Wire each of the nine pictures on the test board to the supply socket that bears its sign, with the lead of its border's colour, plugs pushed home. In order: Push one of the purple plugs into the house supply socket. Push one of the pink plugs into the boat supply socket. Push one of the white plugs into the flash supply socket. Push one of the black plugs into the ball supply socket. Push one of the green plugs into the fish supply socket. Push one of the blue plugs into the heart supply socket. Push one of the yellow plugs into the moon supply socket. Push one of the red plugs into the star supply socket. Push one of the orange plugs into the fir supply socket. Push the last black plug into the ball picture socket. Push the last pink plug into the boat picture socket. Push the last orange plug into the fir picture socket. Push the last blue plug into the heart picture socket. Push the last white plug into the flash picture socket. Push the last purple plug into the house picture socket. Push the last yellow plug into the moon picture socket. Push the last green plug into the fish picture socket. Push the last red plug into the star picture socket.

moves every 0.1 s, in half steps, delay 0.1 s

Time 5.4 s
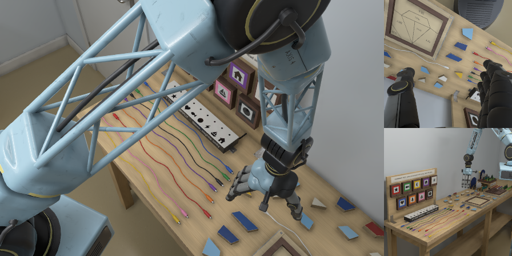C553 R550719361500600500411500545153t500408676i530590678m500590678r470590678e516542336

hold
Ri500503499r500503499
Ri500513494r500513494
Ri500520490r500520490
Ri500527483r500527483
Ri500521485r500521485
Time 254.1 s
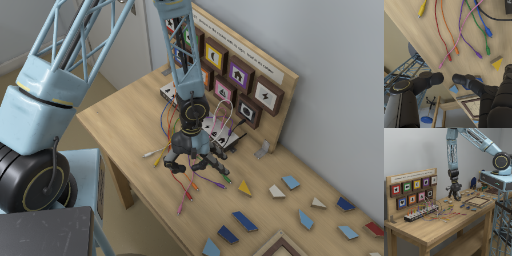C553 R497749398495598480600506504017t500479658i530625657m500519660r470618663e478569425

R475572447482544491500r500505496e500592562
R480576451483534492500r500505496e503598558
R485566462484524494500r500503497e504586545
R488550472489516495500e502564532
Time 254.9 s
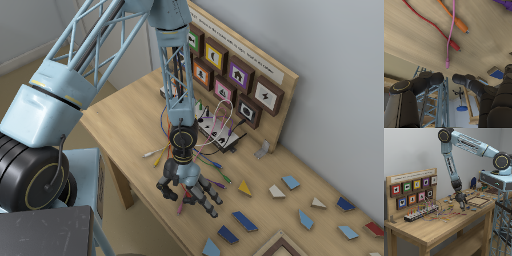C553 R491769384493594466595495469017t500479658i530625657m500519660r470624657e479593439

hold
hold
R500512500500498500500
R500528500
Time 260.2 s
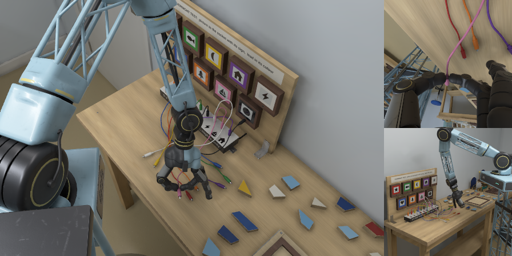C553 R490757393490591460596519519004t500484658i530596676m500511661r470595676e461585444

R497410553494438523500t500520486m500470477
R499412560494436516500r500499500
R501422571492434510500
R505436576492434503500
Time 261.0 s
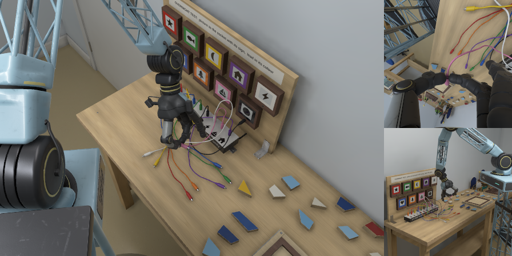C553 R493730420521585453543535583004t500484658i530594676m500511661r470594676e420569443

R523480593493438483500e382532514
R533484600496438483500e402536512
R541490609497440485500
R548498612498442489500
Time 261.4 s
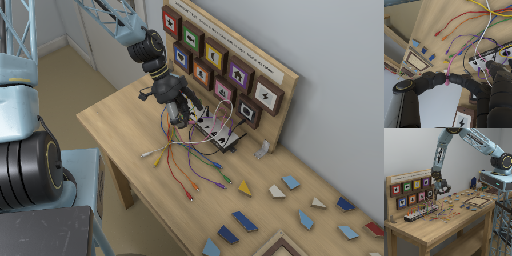C553 R499726439548580465508536593004t500484658i530595676m500511661r470594676e401575445

R555510615496444493500
R560526609497442495500
R562548598498440497500
R556566578500442500500
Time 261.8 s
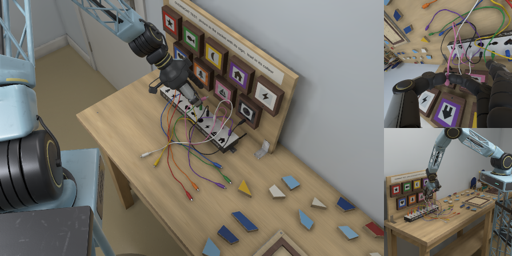C553 R511728462561577485473539588004t500484658i530595676m500511661r470594676e401586450

R550578558503448501500
R539582537502460503500
R522578522499476506500
R511568509495488511500
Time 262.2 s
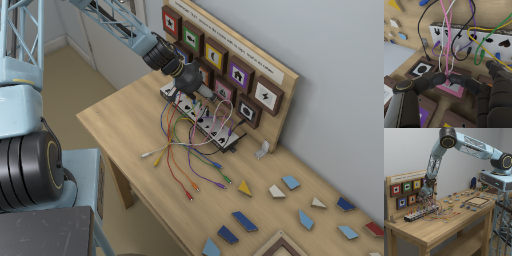C553 R520745474561579504445539574004t500484658i530595676m500511661r470594676e405601457

R507556503489494517500t500520486m500468476
R506542498486498522500
R503528501484500523500
R501516502486500519500
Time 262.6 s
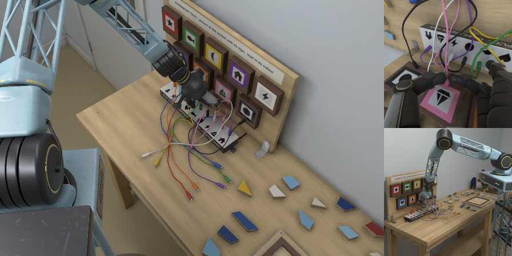C553 R520755474551586497438539568004t500484658i530595676m500511661r470594676e428597456

R499508503492500513500
R498504501496500508500
hold
Rt500520487i500499501m500470478r500499501
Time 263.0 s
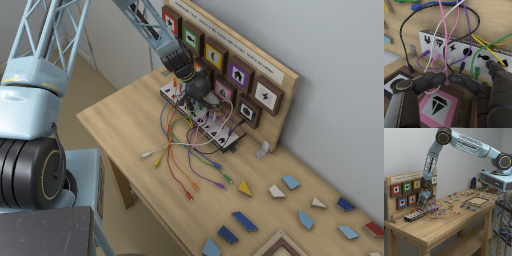C553 R520756474546589493436538566004t500484659i530595676m500511661r470594676e438593454

Rt500516490i500495502m500475483r500496502
Rt500513492i500493503m500480487r500494503
Rt500511493i500497501m500483489r500497501
R505502504503504498500i500501500r500501500
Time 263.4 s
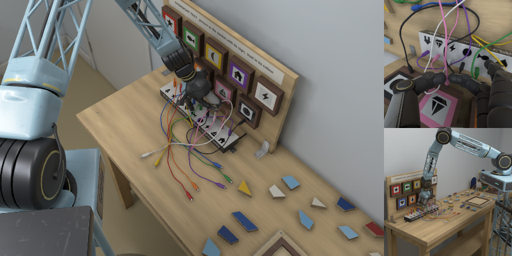C553 R520756474546589494436538567004t500484659i530589678m500511661r470590678e439593454

R511504509504506495500i500503499r500503499
R513504513
R513502513501502497500i500503499r500502499
R514500510
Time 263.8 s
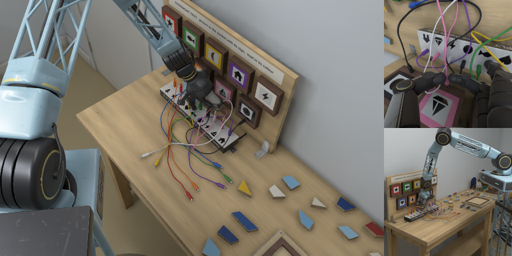C553 R522757476547588494438538569004t500484659i530592677m500511661r470592677e438595455

R509502506
R507500507
R507500507
R508500504
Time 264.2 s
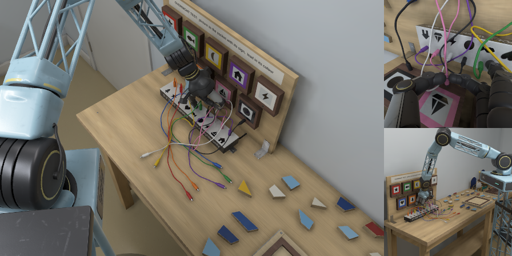C553 R524757478548588493439539569004t500484659i530594677m500511661r470594677e440596455

R505500504t500514492m500480487r500501500
Rt500515491m500477485
Rt500517489m500474482
Rt500518488m500473480
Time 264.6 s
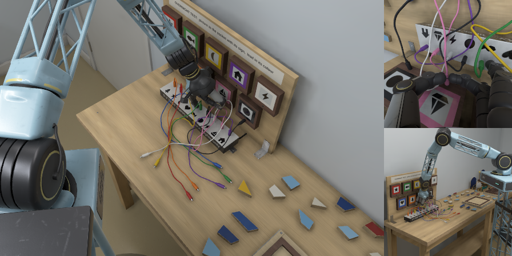C553 R525757478548588494439539569004t500484659i530594677m500511661r470595677e440596455

R502498503502498503500t500516490m500475483
R499498506504494507500t500514491m500479486
R499498506507492507500t500512493m500482489
R497498507507492507500t500511494m500484490
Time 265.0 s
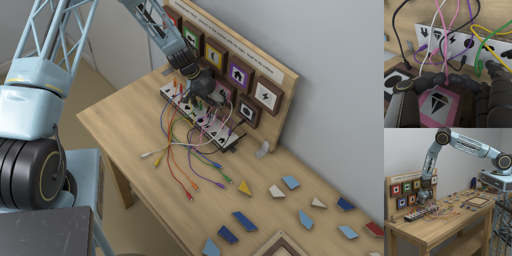C553 R525757478545589497436535568004t500484659i530594677m500511661r470595677e443594453

Rt500510495m500486492
R498498504502498503500t500509495m500487492
Rm500488493
Rt500508495
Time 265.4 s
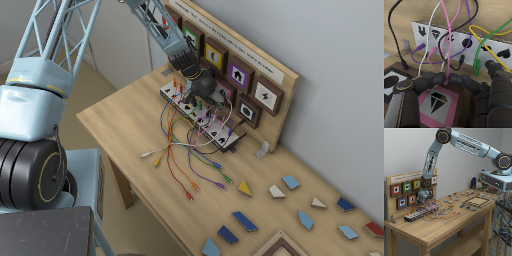C553 R524757479543590500434532568004t500484659i530594677m500510661r470595677e445592452

Rm500489493
Rm500489494
Rt500509495i500502499m500487493r500502499
R501500502t500515491i500506497m500478486r500505497
R501502502t500521485m500469476
Rt500522485i500501499m500468475r500501499
Ri500498501r500498501
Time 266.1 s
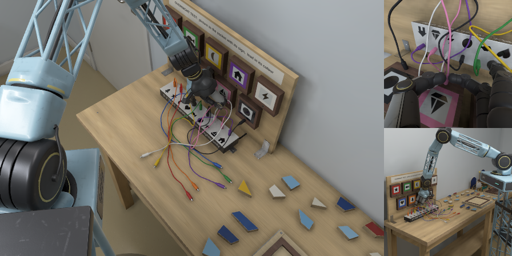C553 R524757479543590500434532568004t500484659i530599674m500510661r470599674e446593452

R503500505i500497501m500468474r500497502
R508500509t500523484
R513502513
R517504515
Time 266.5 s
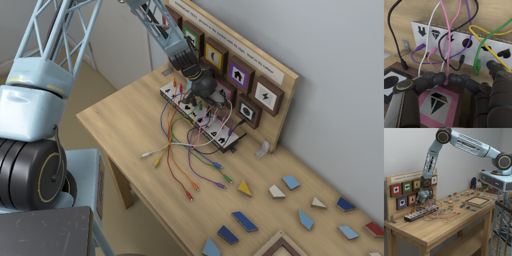C553 R525757479543590500434532568003t500484660i530595676m500510662r470596676e447593452

Ri500499501r500499500
R508502509
R506502506
R502500503
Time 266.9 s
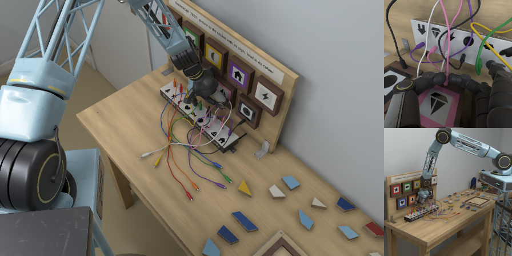C553 R525757479543590500434532568003t500484660i530595676m500510661r470595676e447593452

R499500503
hold
hold
R501500502t500521485i500502499m500470477r500502499
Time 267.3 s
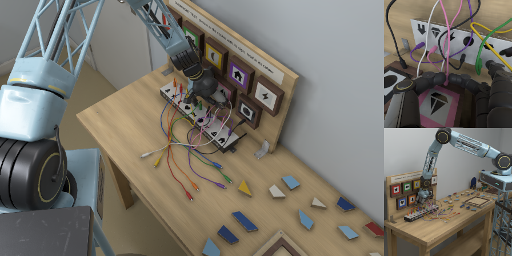C553 R525757479543590500434532568003t500484660i530595676m500510661r470595676e447593452

Rt500512491i500513493m500483487r500506497
Rt500500496i500524485m500501496r500516491
Rt500495498i500522486m500509499r500517490
Rt500494500i500522484m500510500r500516489
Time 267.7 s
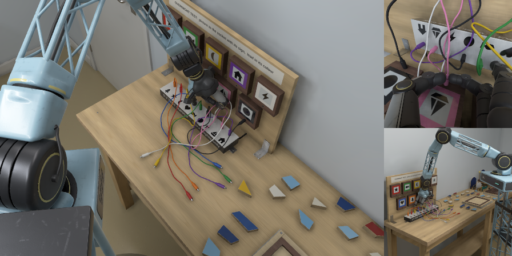C553 R526757479543590499433532567006t500483657i530606670m500513659r470609669e447593452

Rt500494501i500521484r500513491
Rt500497500i500514488m500503500r500509493
Rt500499500i500505496r500506495
Ri500499501m500499500r500505496
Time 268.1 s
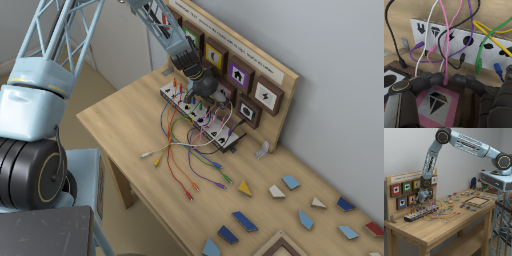C553 R525757480543590500433532567018t500478657i530629653m500520660r470621659e447593452

Ri500496504
R497498499
R496496498
R493492497
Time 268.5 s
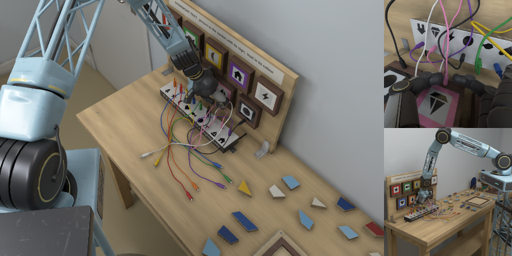C553 R525757479543590500433532568018t500478658i530625657m500519660r470625656e447593452

R488484496
R478468493
R470450487501502502500
R461430478505506504500
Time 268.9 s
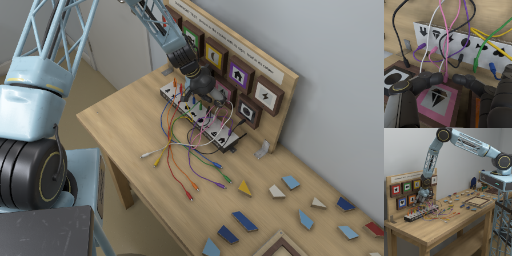C553 R520749478542591500434531568018t500478658i530624657m500519660r470625656e443587450

R454416463507512507500
R450410449511520512500
R450416432515528519500i500500499
R449432416518536524500
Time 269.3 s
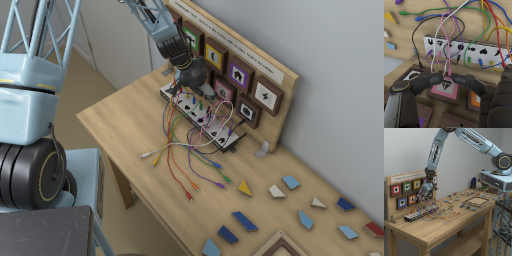C553 R511734469536593503441521578018t500478658i530624658m500519660r470625656e443566438

R450454403519544528500i500501499e574408401
R449472402518548531500i500505496e581428405
R455486407514548529500i500505496e581448415
R459494412512546526500i500502498e578462422
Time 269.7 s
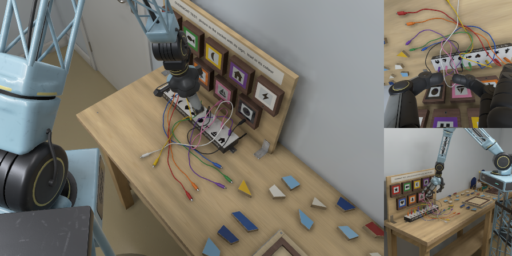C553 R500727449520598506467501594018t500478658i530625657m500519660r470625656e456550420

R465502415511548524500e578474429
R471510416510552522500i500501499e581486434
R476522410507558517500
R487534408502562511500
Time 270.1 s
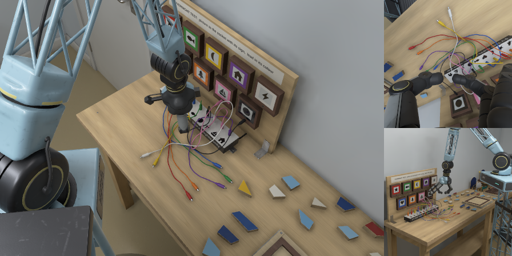C553 R494728432510599508503492600018t500478658i530623659m500519660r470625656e469547408

R494542415496558501500
R496544426490548492500
R497540435484538487500
R498538439481532482500
